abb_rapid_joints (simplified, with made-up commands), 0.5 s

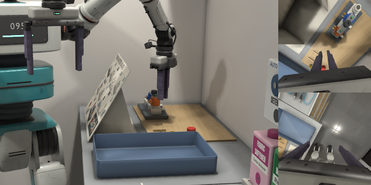R joints 116 6 -91 76 115 -97 72, 440 23 332, 0 0 -100, 0 -100 0, 128. L joints 129 18 108 120 65 48 -96, 168 558 132, -1 0 -100, -44 90 0, 21. Torso joints 383. Base. Camera 1616 -382 566, -84 48 -24, 49 87 2
T_ROB_R: MoveAbsJ [116.1,5.7,-91.3,75.9,115.0,-97.4,71.7], v10, fine, tool0;
T_ROB_R: g_MoveTo 128.0;
T_ROB_L: MoveAbsJ [129.3,18.1,108.0,120.0,64.9,47.6,-96.1], v10, fine, tool0;
T_ROB_L: g_MoveTo 20.5;
Set_torso [383.1];
Set_base [0.0,0.0,0.0];

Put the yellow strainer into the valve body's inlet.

T_ROB_L: MoveAbsJ [117.2,5.7,120.7,114.0,73.5,50.4,-52.7], v300, fine, tool0;
Set_base [-0.1,0.0,0.0];
